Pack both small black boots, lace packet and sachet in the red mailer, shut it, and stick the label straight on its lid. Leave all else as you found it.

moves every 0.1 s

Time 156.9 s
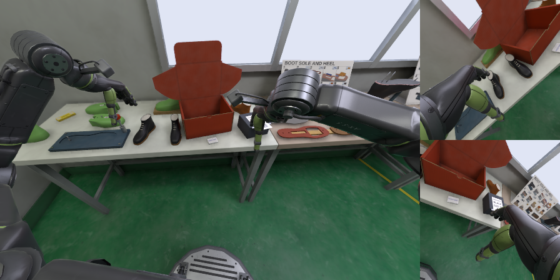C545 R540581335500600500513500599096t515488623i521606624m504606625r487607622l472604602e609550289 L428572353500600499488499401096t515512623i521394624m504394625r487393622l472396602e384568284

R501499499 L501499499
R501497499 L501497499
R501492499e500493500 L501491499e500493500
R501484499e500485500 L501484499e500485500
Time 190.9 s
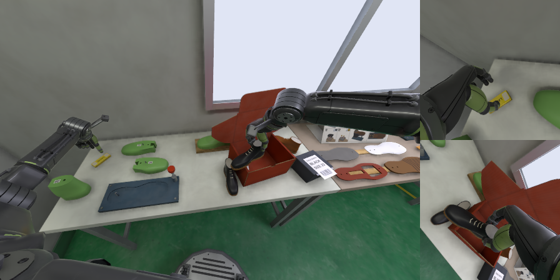C545 R551601342528596491456521587027t515525624i524568625m507566625r490543556l478542551e610534283 L357638368500600500584500446050t515485624i523421625m506421625r490460566l478461560e385584278

R546504523500517500500e509507494
R536504521500513500500e505505497
R526502515500509500500
R513501507500505500500
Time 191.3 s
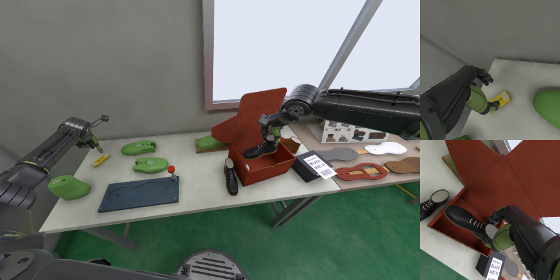C545 R565603350525596486472521594027t515525624i523568625m507566625r490543556l478542551e613537281 L357638368500600500584500446050t515485624i523421625m506421625r490460566l478461560e385584278

L500498498
hold
hold
L502508496500498500500
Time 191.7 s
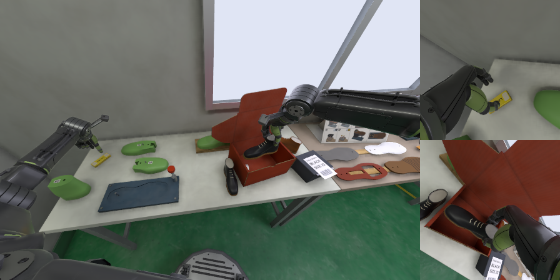C545 R565603351526596486473521594027t515525624i523568625m507566625r490543556l478542551e613537281 L357638368500600500584500446050t515485624i523421625m506421625r490460566l478461560e385584278

L504517494500496500500
L506525493500494500500
L505527493500494500500
L504524496
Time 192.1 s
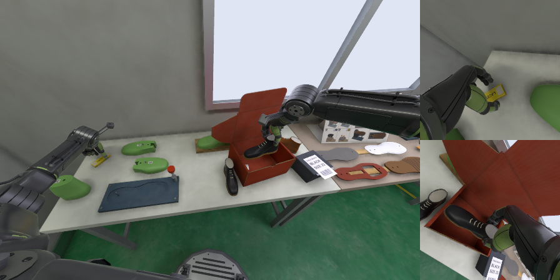C545 R565603351526596486473521594027t515525624i523568625m507566625r490543556l478542551e613537281 L359649365500600500588500453050t515485624i523421625m506421625r490460566l478461560e387588278

L501516498
L501507499
hold
hold
R501499499
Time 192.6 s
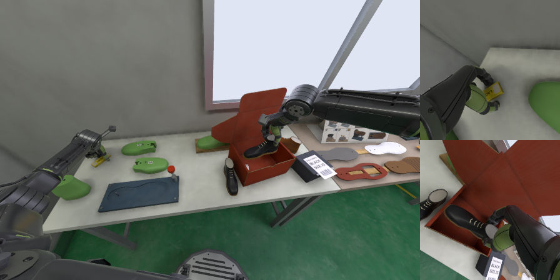C545 R565603351526596486473521594027t515525624i523568625m507566625r490543556l478542551e613537281 L359652366500600500588500453050t515485624i523421625m506421625r490460566l478461560e388590278

Lt500494500i500505500m500504500
L501499498
Lm500504500
L500499498t500496500i500505500m500504500
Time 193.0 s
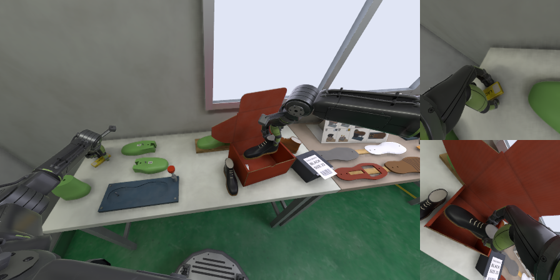C545 R565603351526596486472521594027t515525624i523568625m507566625r490543556l478542551e613537281 L359652366500600500588500453042t515481624i523424625m506425625r490460566l478461560e388590278

Lt500496500m500504500
Li500505500m500504500
Lt500496500i500505500m500504500
Lt500496500i500505500m500504500
